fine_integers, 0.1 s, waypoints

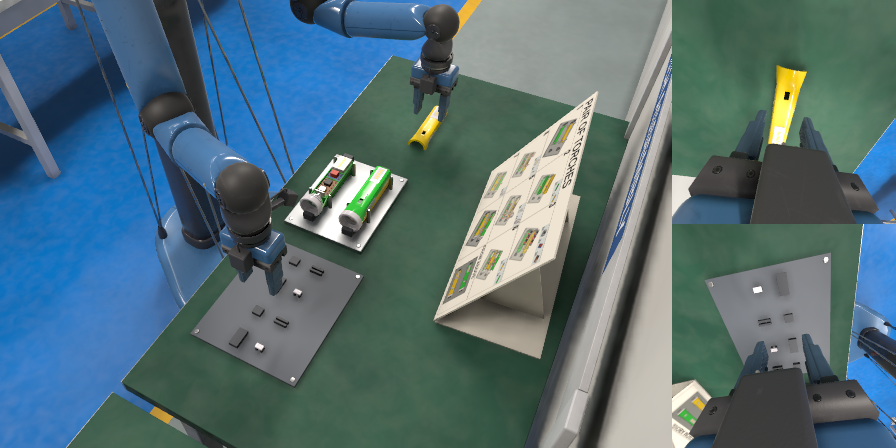R 481 -381 101, 0 0 -100, -100 -10 0, 50. L 486 235 55, 0 0 -100, -100 -10 0, 49. Base. Camera 943 -801 940, -38 54 -75, 83 56 -2
48137,-38064,10073,-23254,21107,15,5037,48636,23504,5461,23256,-21118,-39,4933,0,0,0

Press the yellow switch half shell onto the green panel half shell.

48133,-38041,10066,-23140,21170,-49,5136,48535,24394,1683,23345,-21172,-62,4933,52,-37,1
